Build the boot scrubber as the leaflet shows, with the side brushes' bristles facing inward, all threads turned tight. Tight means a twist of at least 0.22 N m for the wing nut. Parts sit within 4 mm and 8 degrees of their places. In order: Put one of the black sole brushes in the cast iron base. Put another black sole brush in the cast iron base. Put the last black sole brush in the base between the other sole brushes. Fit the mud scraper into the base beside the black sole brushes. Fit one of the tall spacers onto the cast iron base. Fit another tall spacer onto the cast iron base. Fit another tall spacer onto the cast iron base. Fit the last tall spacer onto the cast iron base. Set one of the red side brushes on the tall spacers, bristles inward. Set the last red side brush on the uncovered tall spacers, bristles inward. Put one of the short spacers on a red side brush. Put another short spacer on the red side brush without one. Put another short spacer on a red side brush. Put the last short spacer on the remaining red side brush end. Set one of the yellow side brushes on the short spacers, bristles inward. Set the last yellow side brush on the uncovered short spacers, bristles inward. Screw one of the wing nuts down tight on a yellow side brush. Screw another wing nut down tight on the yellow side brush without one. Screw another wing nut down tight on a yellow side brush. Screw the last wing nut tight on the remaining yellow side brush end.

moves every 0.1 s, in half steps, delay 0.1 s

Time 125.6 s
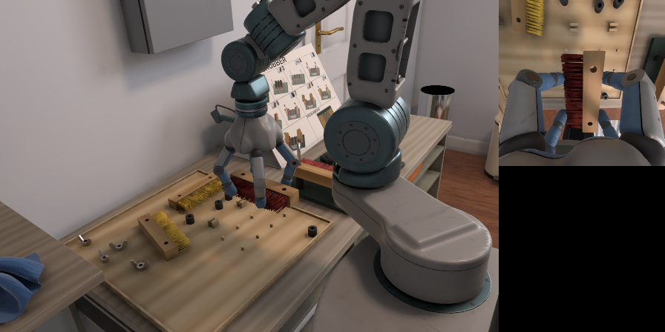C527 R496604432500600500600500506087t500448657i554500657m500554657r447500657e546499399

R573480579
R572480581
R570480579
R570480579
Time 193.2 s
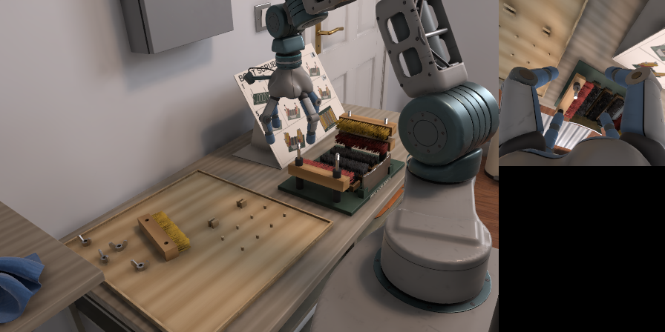C527 R515599483502600500582499557113t500434657i566500657m500566658r434500657e553507428

R404518446499472501500e455510495
R404518446499472501500e453514496
R407516446499474501500
R404516446499472501500
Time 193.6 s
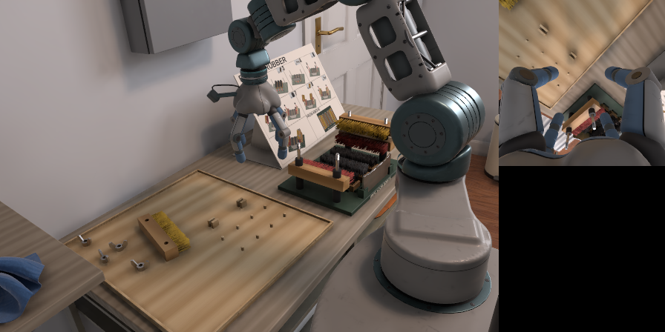C527 R495603472502600500569499572113t500434657i566500657m500566658r434500657e542509427

R404516446499472501500
R405518448500472503500
R405516448501474501500
R404516446500474500500
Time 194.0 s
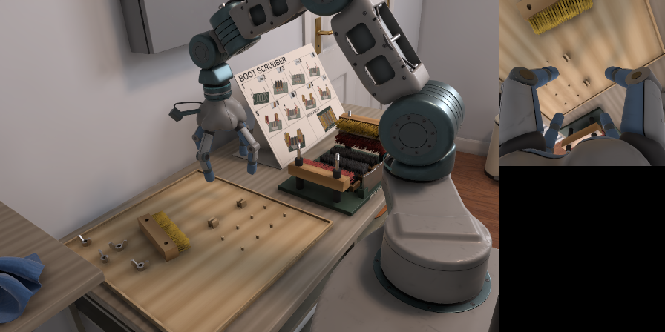C527 R475606461501600500554500584113t500434657i566500657m500566658r434500657e530511425

R404516446499472501500
R405518448500472503500
R408522448501474501500e433532485
R414534451500476500500
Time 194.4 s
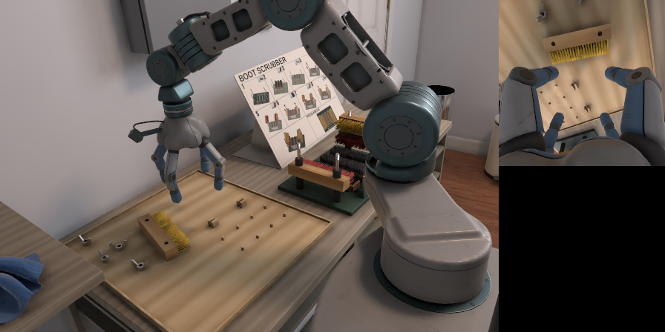C527 R455610449501600500536500593113t500434657i566500657m500566658r434500657e515515423

R426548459499478501500
R452558473500486503500
R475558487
R493546495501498501500
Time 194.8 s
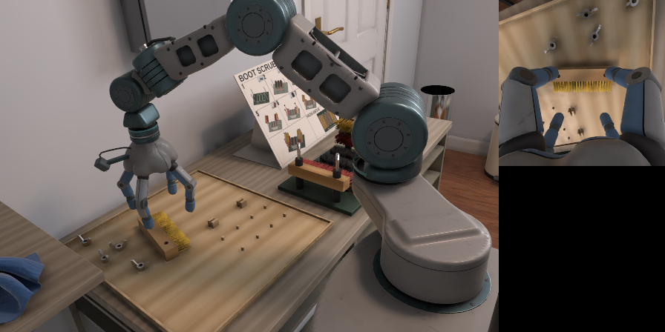C527 R439619441501600500521500598113t500434657i566500657m500566658r434500657e501523421

R497530500
R500514500
hold
hold
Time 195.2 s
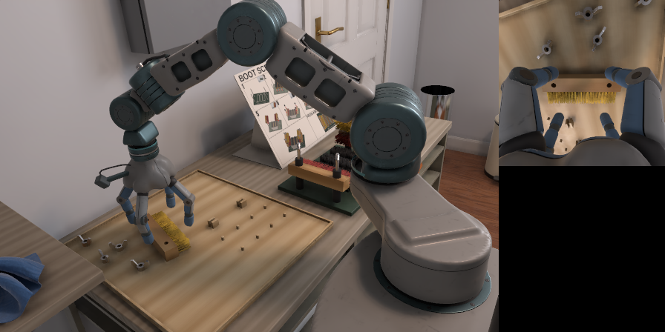C527 R438626440501600500520500598113t500434657i566500657m500566658r434500657e498526421

hold
R501516499499500501500
R501530499
R503536500
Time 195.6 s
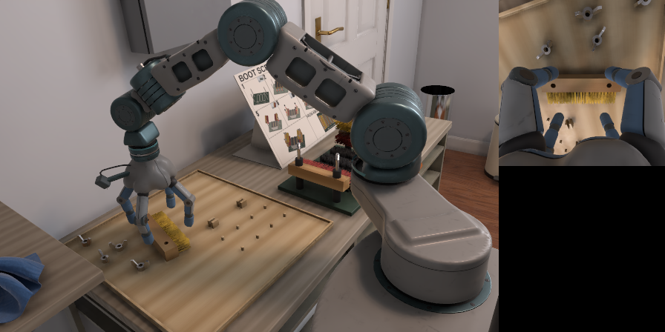C527 R438627440500600500520500598113t500434657i566500657m500566658r434500657e498527421

R500530500
R500516500
hold
hold
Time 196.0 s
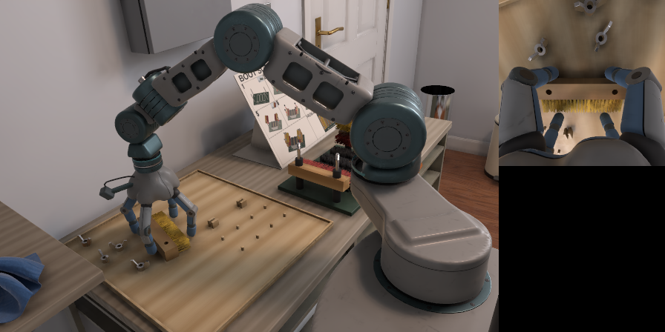C527 R439634440500600499520501598113t500434657i566500657m500566658r434500657e496529422

Rt500506500i495500500m500495500r505500500
hold
Rt500506500i495500500r505500500
Rt500505500i495500500m500495500r505500500
Rt500505500i495500500m500495500r505500500
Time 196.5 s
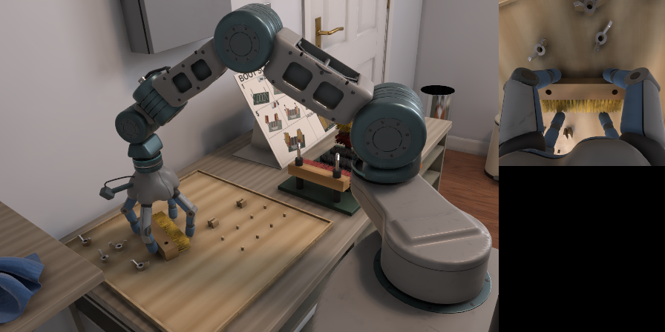C527 R439633440500600499520501598103t500440657i562500657m500562658r439500657e496529422

Rt500505500i495500500m500495500r505500500
Rt500505500i495500500m500495500r505500500
Rt500505500i495500500m500495500r505500500
Rt500500501i495500500m500495500r500500499
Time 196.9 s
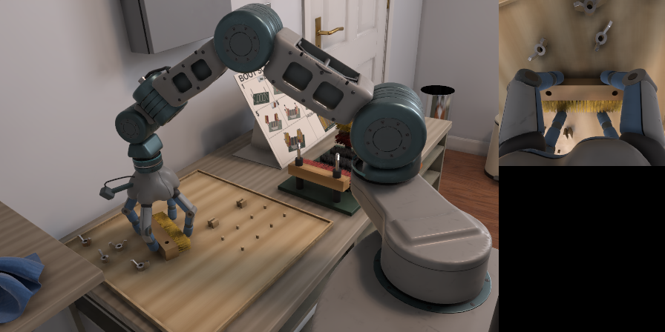C527 R439633440500600499520501598092t500445657i556500657m500556658r443500658e496529422

Rt500503500i495500500m500495500r506500500
Rt500509499i486500498m500486498r515500498
Rt500516497i478500496m500478496r524500496
R500498500i477500495m500477495
R500482500
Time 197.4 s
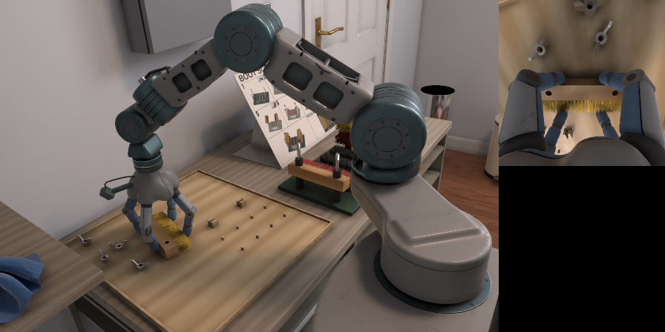C527 R439633440500600499520501598088t500447657i553500657m500554658r446500657e496529422

R504460502r522500496
R518436505500498500500i479500496
R538422512500496500500e555462499
R562430522500494500500
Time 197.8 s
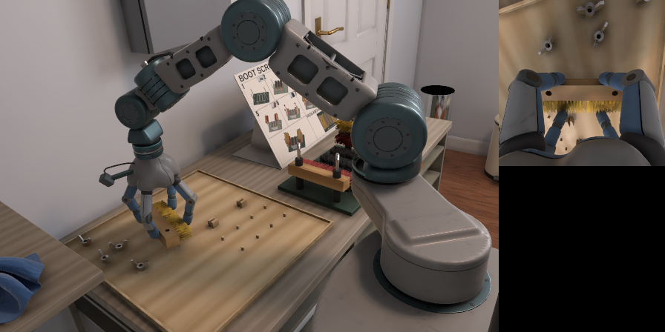C527 R441624441500600500519500598087t500447657i553500657m500554657r446500657e500525421

R585446532500494500500
R599462536500494500500
R601468536499494499500
R603470537499492499500
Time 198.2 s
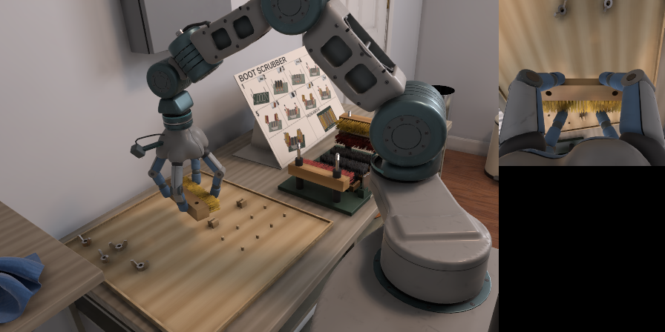C527 R459613447499600500515500599087t500447657i553500657m500554657r446500657e516516422

R600472537499492499500
R601472536500492497500
R601470536500494497500
R601470536500494500500
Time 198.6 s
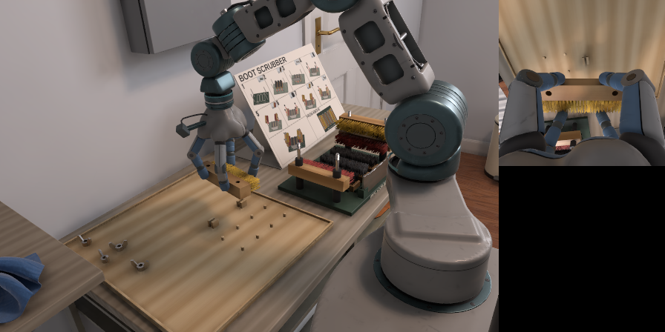C527 R480607455500600500509500600087t500447657i553500657m500554657r446500657e533509422

R603472537500492500500
R603472537499492499500
R601470536500494497500
R600470537500494497500
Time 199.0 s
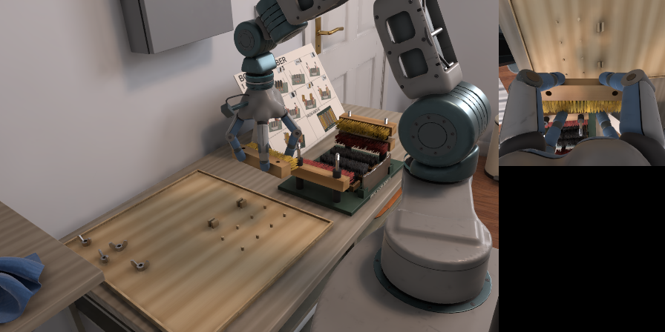C527 R502601463499600500503500600087t500448657i553500657m500554657r446500657e549505420

R601472536499494499500
R600472537500494500500
R596474535501492499500e553500490
R581488527
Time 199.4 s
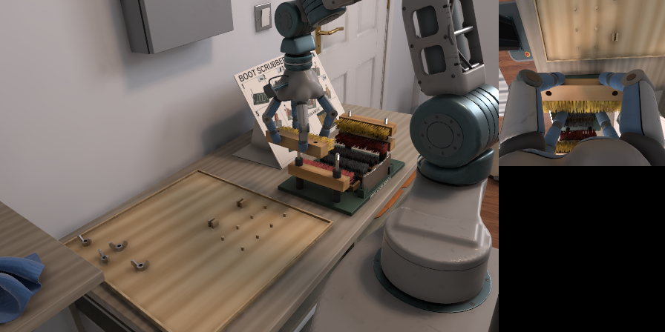C527 R523595471500600500498500600087t500448657i553500657m500554657r446500657e562503417

R561504521499496499500
R530518513
R510524505
R501516499
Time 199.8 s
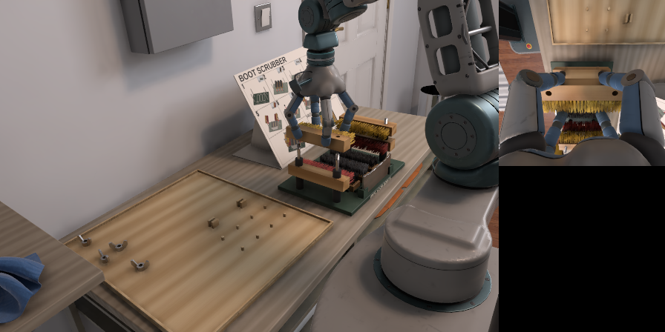C527 R534596475500600499495501600087t500448657i553500657m500554657r446500657e568503418

hold
hold
R500502500503500497500
R500502500506500495500
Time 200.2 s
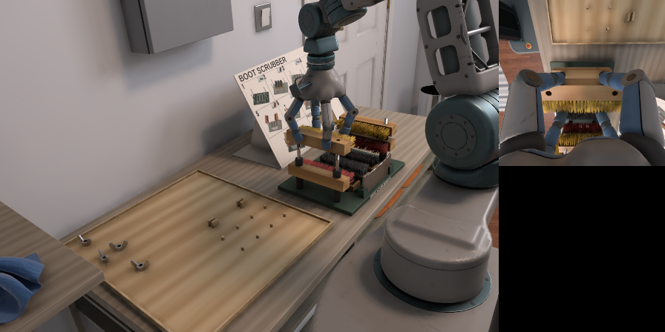C527 R534598475500600500496500600087t500448657i553500657m500554657r446500657e568504418

R499504499506500495500
R497504500506500495500
R499510501
R499514499
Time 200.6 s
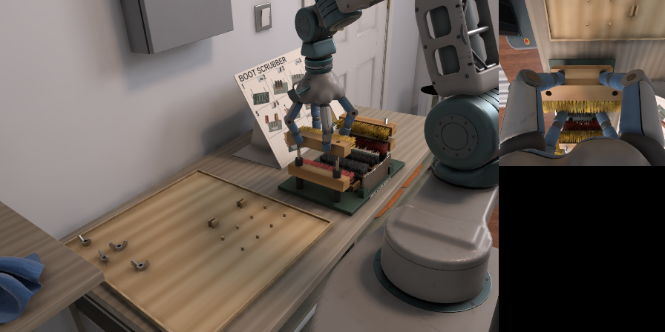C527 R534599475504600504496496600087t500448657i553500657m500553657r446500657e567503417

R499512499
R500504500
hold
Ri479499496m499478496r522499496
Ri479499496m499478496r522499496
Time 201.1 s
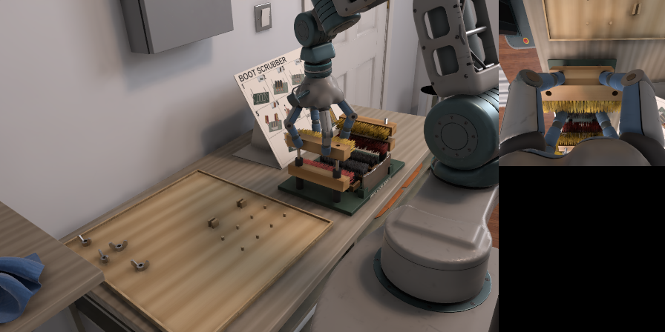C527 R534601475504600504496496600087t500448657i553500657m500553657r446500657e566504418

R500506500i479499496m499478496r522499496
R500520500i479499496m499478496r522499496
R500530500i479499496m499478496r522499496
R500534500i479499496m499478496r522499496
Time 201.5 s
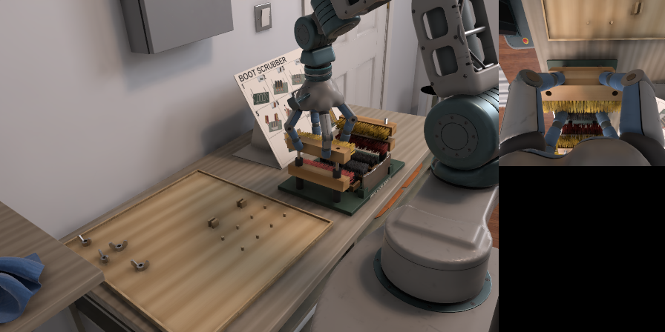C527 R534603475504600504496496600087t500448657i553500657m500553657r446500657e565504419

R500536500i479499496m499478496r522499496
R500524500i479499496m499478496r522499496
R500512500i479499496m498478496r522499496
Ri479499496m498478496r522499496
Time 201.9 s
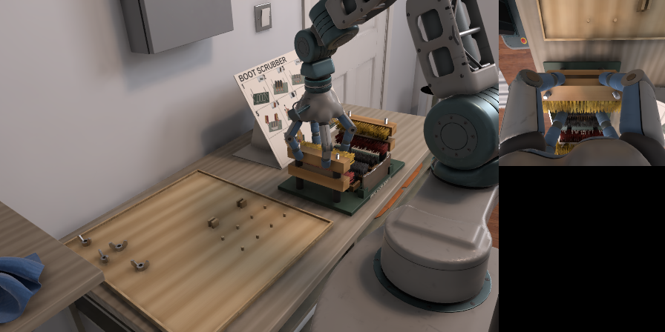C527 R534610475504600504496496600087t500448657i553500657m500554657r446500657e564505421

R500500500i479499496m498478496r522499496
Ri479499496m498478496r522499496
Ri479499496m498478496r522499496
Ri479499496m498478496r522499496
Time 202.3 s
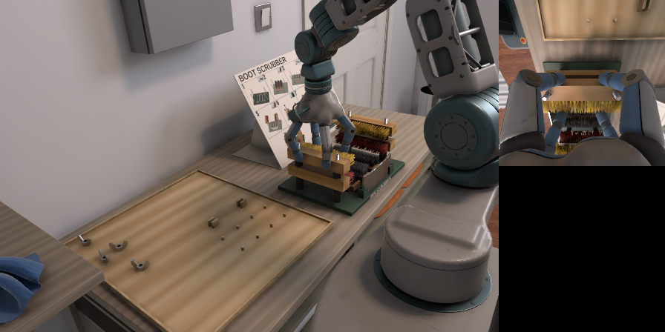C527 R534610475504600504495496600087t500448657i553500657m500554657r446500657e564506421

R500500500t500508499i488499498m499488498r513499498
Rt500501500i499500500m500499500r501500500
Rt500498500i502500500m500502500r498500500
Rt500496500i504500500m500504500r496500500
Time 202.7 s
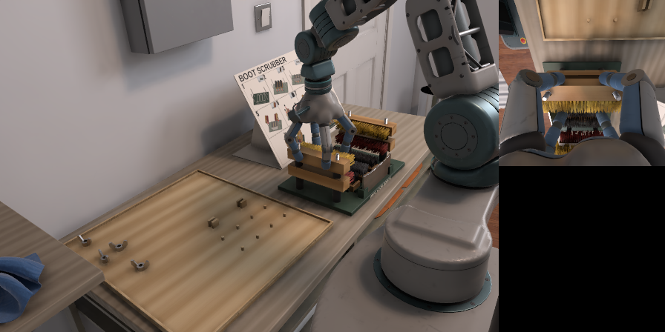C527 R534610475504600504495496600089t500447657i554500657m500555658r445500657e564506421

Rt500491500i509500500m500508500r492500500
Rt500490500i509500500m500509500r491500500
Rt500493500m500506500r495500500
Rt500498500i502500500m500502500r499500500
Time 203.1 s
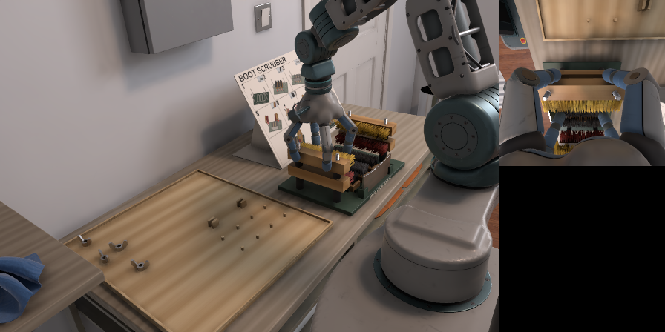C527 R534610475504600504496496600103t500439657i561500657m500561658r438500658e564506421

R500492500t500501500m500499500
R500476500
R500466500
R499466499
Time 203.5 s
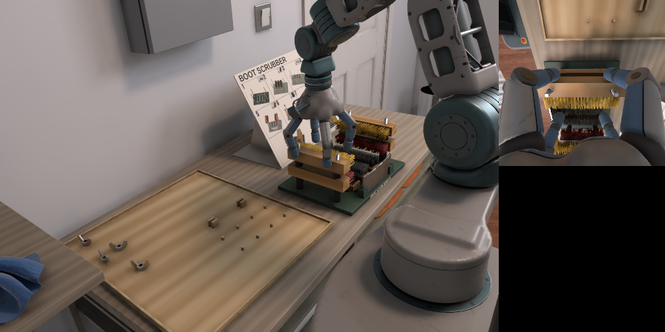C527 R534607475504600504496496600107t500437657i563500657m500563658r437500657e564505420

R500474500
hold
hold
hold
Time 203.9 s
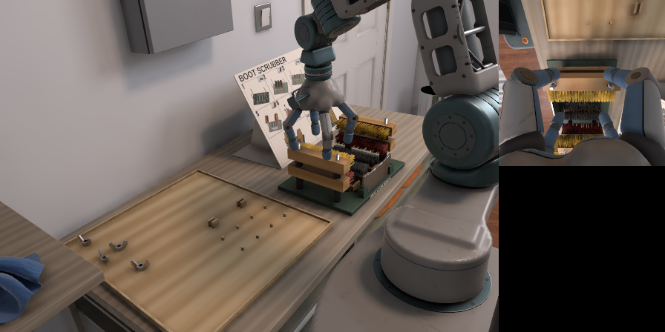C527 R534603475504600504496496600106t500437657i563500657m500563658r437500658e565504418

hold
R495482497t500505500i495500500m500495500r505500500
R488466492497496500500t500513500i488500500m500488500r512500500
R459468478497484500500i488500500m500488500r512500500
R430484460497474500500t500512500i488500500m500488500r512500500
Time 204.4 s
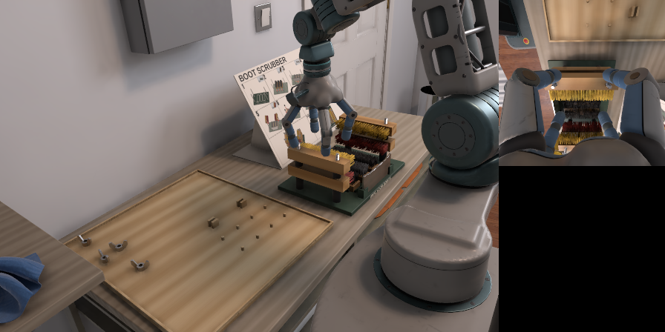C527 R533601474504600504495496600102t500440657i561500657m500561658r439500658e566503417

R409500449499468499500t500512500i488500500m500488500r512500500
R404510446500464500500t500512500i488500500m500488500r512500500
R403516445499464501500t500512500i488500500m500487500r512500500
R404518443496464501500t500505500i490500500m500494500r506500500
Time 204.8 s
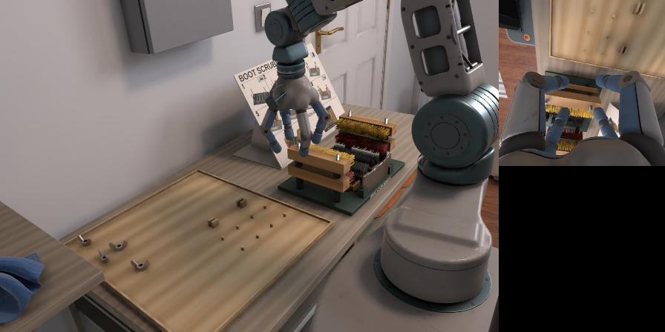C527 R516598464504600504473497596067t500458657i545500657m500544658r455500658e559502416

R403518445497464500500t500504500i495500500m500494500r505500500e447514504
R403518445497462500500i498500499m500496499r503500499
R404516446499464501500t500508498i490500497m500488496r512500496
R403516445497464503500t500502500i496500499m500495499r505500499
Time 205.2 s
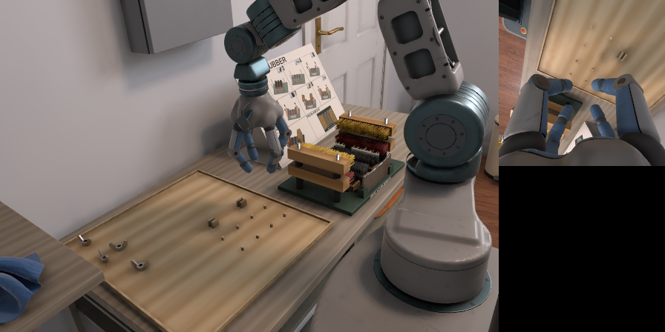C527 R495602452504600503448500585052t500465657i536500657m500536658r463500658e547505416

R403516445499464501500t500506498i489500497m500490497r510500497
R404516446499464501500t500496501i504500502m500505502r496500502
R403516445499464501500
R404518446499464501500
